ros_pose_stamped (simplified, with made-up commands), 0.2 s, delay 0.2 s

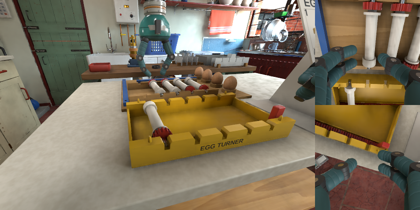R 428 -99 122, 32 23 -92, 83 -54 16, 32, tips 0 -25 145, 12 24 147, -12 24 146. L 580 201 94, -2 -1 -100, 58 -82 0, 31, tips 0 25 146, 12 -24 147, -12 -24 147. Base. Head 22 25. Camera 187 35 171, 84 34 -42, 38 -93 0
right_pose: {position: {x: 0.4282, y: -0.0988, z: 0.1222}, orientation: {x: -0.854, y: -0.480, z: -0.202, w: 0.022}}
right_gripper: {position: 0.0319}
right_thumb: {thumb_x: 0.0000, thumb_y: -0.0251, thumb_z: 0.1452}
right_index: {index_x: 0.0115, index_y: 0.0237, index_z: 0.1468}
right_middle: {middle_x: -0.0115, middle_y: 0.0243, middle_z: 0.1465}
left_pose: {position: {x: 0.5795, y: 0.2005, z: 0.0938}, orientation: {x: 0.953, y: 0.304, z: -0.010, w: 0.002}}
left_gripper: {position: 0.0314}
left_thumb: {thumb_x: 0.0000, thumb_y: 0.0246, thumb_z: 0.1456}
left_index: {index_x: 0.0115, index_y: -0.0239, index_z: 0.1467}
left_middle: {middle_x: -0.0115, middle_y: -0.0238, middle_z: 0.1470}
base: {forward: 0.0000, left: 0.0000, turn_left: 0.000}
head: {pan: 0.384, tilt: 0.435}

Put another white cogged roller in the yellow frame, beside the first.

right_pose: {position: {x: 0.4283, y: -0.0987, z: 0.1224}, orientation: {x: -0.854, y: -0.480, z: -0.202, w: 0.023}}
right_gripper: {position: 0.0320}
right_thumb: {thumb_x: 0.0000, thumb_y: -0.0250, thumb_z: 0.1451}
right_index: {index_x: 0.0115, index_y: 0.0233, index_z: 0.1461}
right_middle: {middle_x: -0.0115, middle_y: 0.0242, middle_z: 0.1465}
left_pose: {position: {x: 0.6059, y: 0.2114, z: 0.0833}, orientation: {x: 0.953, y: 0.304, z: -0.005, w: 0.002}}
left_gripper: {position: 0.0312}
left_thumb: {thumb_x: 0.0000, thumb_y: 0.0238, thumb_z: 0.1456}
left_index: {index_x: 0.0115, index_y: -0.0232, index_z: 0.1467}
left_middle: {middle_x: -0.0115, middle_y: -0.0231, middle_z: 0.1469}
base: {forward: 0.0000, left: -0.0001, turn_left: 0.000}
